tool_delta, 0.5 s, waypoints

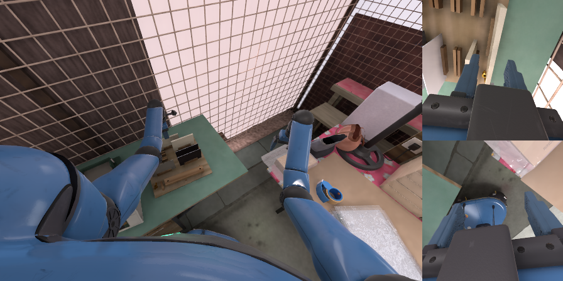R 369 677 439, 0 100 0, 97 0 -24, 94. L -283 754 602, 0 100 0, -43 0 90, 41. Base. Camera 903, 0 81 59, 100 0 0

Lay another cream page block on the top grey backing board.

R500500500 L501501544500499499500 B500500500
